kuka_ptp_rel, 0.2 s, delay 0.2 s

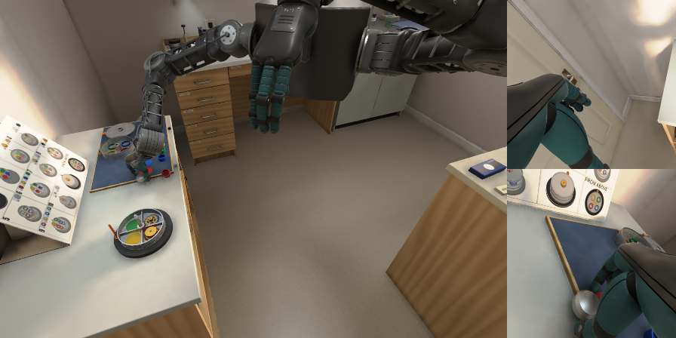R joints 29 70 -54 107 34 -100 129, 422 -496 884, 0 -6 -100, -5 -100 6, 29, tips 15 16 124, 15 77 125, 6 44 75, -10 40 66. L joints 113 34 -78 102 79 -96 66, 520 81 1338, 0 0 -100, -100 0 0, 96, tips 15 12 123, 21 -106 124, 4 -106 125, -13 -107 122. Torso joints 414. Base. Camera 872 220 1537, -66 -34 -67, -42 91 -4

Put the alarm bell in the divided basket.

R: GRIP(21.8)
R: SET_thumb({thumb_x -0.1, thumb_y 5.9, thumb_z 0.0})
R: SET_index({index_x 0.1, index_y -4.2, index_z 0.0})
